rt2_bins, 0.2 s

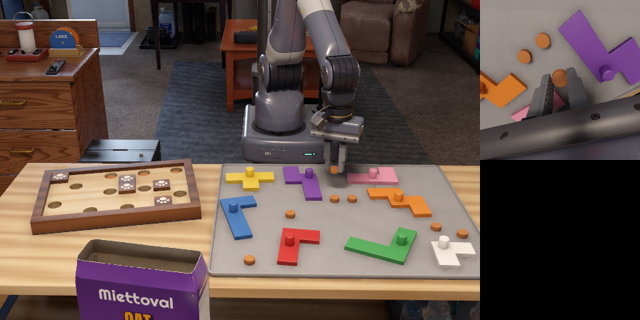R 468 120 935, -1 1 -100, -34 -94 -1, 20. Base. Camera 1685 -47 1548, -90 -4 -44, -4 100 -1

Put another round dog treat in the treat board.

0 131 84 128 127 128 109 213 128 128 128
